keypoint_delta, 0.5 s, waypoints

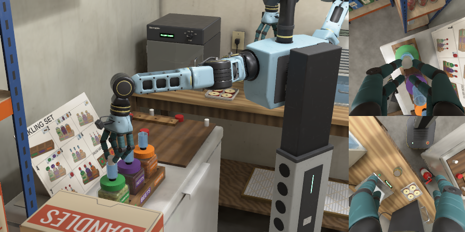R 439 547 2163, 0 100 0, -83 0 -56, 112, tips 19 -66 131, 19 66 131, -19 66 131, -19 -66 131. L -178 687 1291, -12 98 -13, -76 0 65, 16, tips 19 16 131, 19 -16 131, -19 -12 130, -19 12 130. Base. Camera 905, 0 40 92, 100 0 0

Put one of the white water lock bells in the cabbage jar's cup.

R500500500 L500509500497499503503500497t500502500i500498500m500498500r500502500 B500500500
